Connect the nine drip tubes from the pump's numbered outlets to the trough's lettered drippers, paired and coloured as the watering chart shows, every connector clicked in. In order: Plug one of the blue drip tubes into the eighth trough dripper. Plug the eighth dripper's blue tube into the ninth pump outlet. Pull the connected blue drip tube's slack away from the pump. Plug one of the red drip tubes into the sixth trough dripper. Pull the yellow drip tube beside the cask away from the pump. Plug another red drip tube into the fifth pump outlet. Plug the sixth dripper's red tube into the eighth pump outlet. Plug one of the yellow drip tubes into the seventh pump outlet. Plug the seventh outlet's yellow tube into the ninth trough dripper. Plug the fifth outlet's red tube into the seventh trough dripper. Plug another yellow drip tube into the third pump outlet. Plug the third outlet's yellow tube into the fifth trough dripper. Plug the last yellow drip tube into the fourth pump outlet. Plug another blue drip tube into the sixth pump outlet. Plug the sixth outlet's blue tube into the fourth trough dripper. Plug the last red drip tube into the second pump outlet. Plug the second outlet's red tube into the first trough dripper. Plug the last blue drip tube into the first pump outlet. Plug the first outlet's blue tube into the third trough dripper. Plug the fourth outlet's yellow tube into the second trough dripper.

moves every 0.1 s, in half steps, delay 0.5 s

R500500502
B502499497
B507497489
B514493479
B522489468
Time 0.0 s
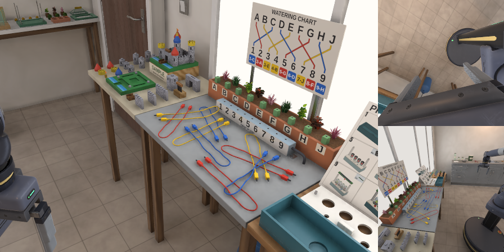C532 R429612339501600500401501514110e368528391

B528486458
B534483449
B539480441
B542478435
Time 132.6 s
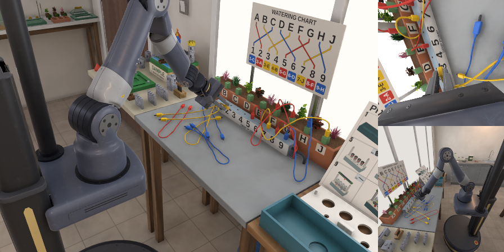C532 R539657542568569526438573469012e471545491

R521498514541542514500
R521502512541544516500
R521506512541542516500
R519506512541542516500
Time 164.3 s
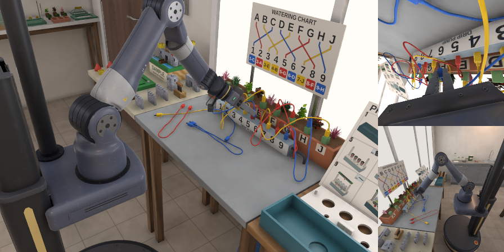C532 R564655523582557491490529595012e481553493

hold
hold
R500508498
R500516498
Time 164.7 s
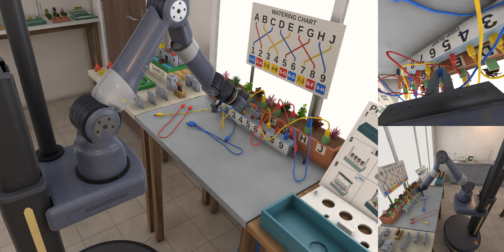C532 R567657524577562516479500598012e485551485

R504514498
R510508499
R518504498
R526502497
R531500495
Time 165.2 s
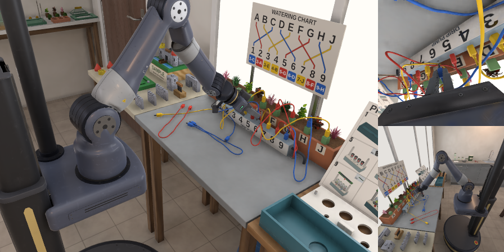C532 R567657524577562516479500598012e485551486

R529498495
R522498496
R512498497
R494498499
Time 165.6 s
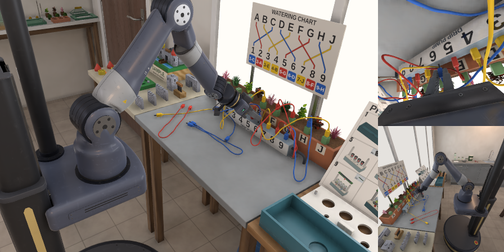C532 R570660525577562516479500598012e488554486

R480496500
R472496501
R472498501
R484498500
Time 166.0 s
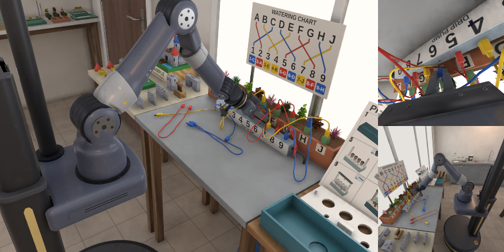C532 R576660524577562516479500598012e491556485

hold
hold
R498504498
R498508498
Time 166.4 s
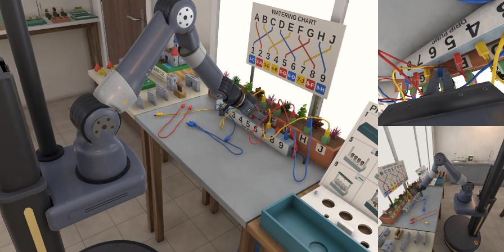C532 R573660524577562516479500598012e489555486

R498512498
R498518498
R498524498
R498526498
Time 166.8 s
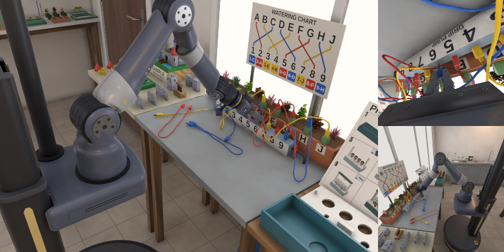C532 R571660525577562516479500598012e488554486

R498526498
hold
hold
R498510498
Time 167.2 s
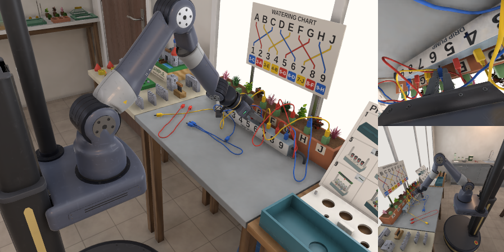C532 R571662525577561516479500598012e489555487

R498504498500500504514
R498502498
hold
hold
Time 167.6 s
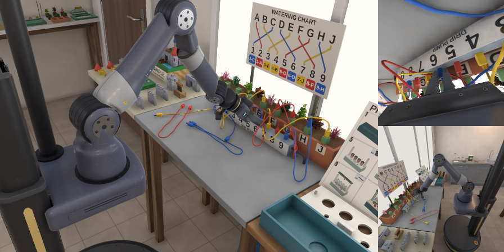C532 R571663525578560516480500598012e490557488

hold
hold
R494494497
R490490497
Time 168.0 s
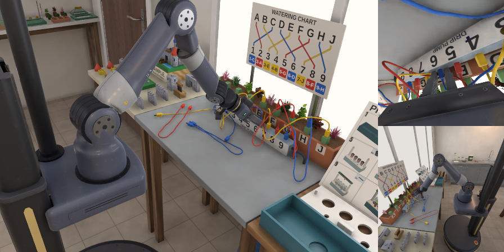C532 R571664525577561516480500598025e490557488

R482486494
R477482494
R473478493
R471476491498500500500
R471476491487504493500
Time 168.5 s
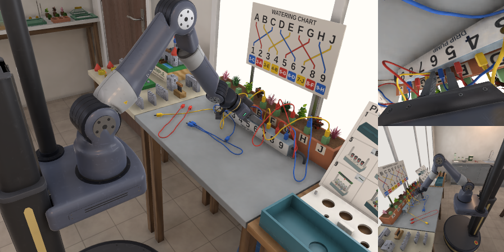C532 R571664524577562516480500598026e490556487

R469476493473510485500
R467476493459516486500
R467478489450520493500
R467480489445522505500
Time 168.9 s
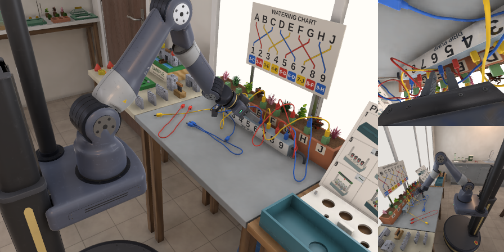C532 R566660524577562516480500598026e486552486

R467482489446522517500
R463484488451520531500
R463486488458516540500
R463492486465510547500
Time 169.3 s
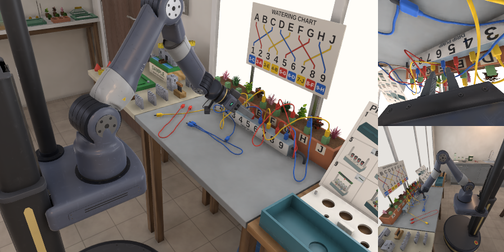C532 R559655522582557500487519597026e479550490

R465498484471506553500
R468508483478502558500
R472516483484498559500
R476524483490494559500
